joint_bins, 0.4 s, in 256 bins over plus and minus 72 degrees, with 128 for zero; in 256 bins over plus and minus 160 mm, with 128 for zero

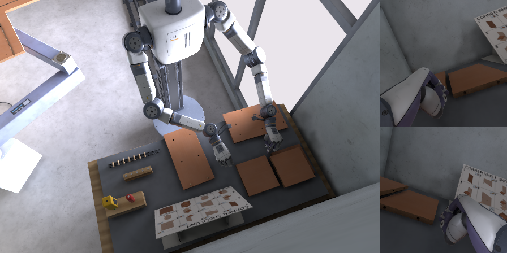R joints 41 8 -65 62 -37 -44 109, 714 5 58, 59 24 -77, 81 -23 55, 0, tips 21 44 80, 17 47 124, 6 44 74, -10 40 66, -22 39 60. L joints 40 31 -53 57 -26 3 97, 744 223 57, 50 -40 -77, -84 1 -54, 0, tips 21 -44 81, 17 -47 124, 6 -43 74, -10 -40 66, -22 -39 60. Torso joints 834. Base. Camera 981 -389 1412, -38 20 -90, 45 89 0

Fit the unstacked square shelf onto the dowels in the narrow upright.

130 121 128 112 119 134 138 0 128 128 128 128 128 128 128 128 128 128 128 128 128 128 128 128 118 137 114 125 135 120 0 128 128 128 128 128 128 128 128 128 128 128 128 128 128 128 128 128 128 128
